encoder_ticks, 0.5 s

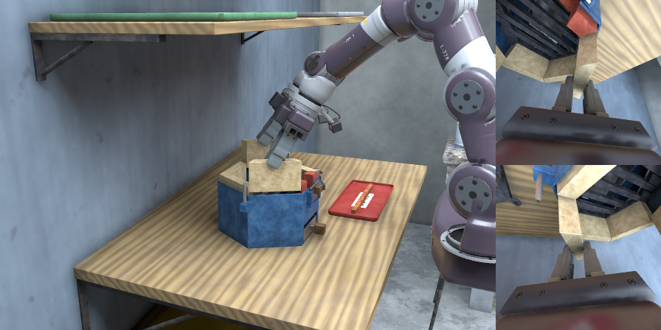R joints -10 15 18 88 30 26 -44, 581 -43 207, 52 32 -79, -52 86 1, 22. L joints -22 11 7 107 -37 42 79, 489 113 204, 44 26 -86, -52 86 0, 22. Torso joints 685. Base. Camera 77 1086 513, 42 -86 -29, -90 -44 -1
1929,2223,2253,3045,2393,2343,1545,22,1797,2177,2125,3263,1624,2524,2942,22,685,0,0,2048

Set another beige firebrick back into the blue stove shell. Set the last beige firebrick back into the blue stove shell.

1930,2232,2316,3045,2491,2284,1439,0,1797,2192,2174,3286,1552,2456,3034,0,685,0,0,2048
